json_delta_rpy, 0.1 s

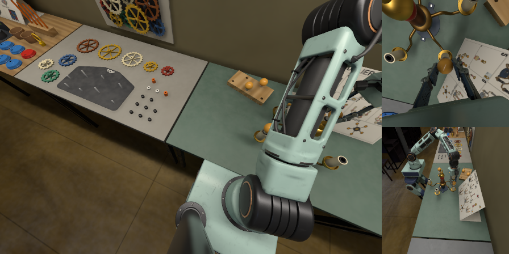R 504 -265 183, 0 0 -100, 79 61 0, 42. Base. Camera -24 161 683, 40 18 -90, 42 -91 0

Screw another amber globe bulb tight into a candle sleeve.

{"arm": {"grip": 0.27}}
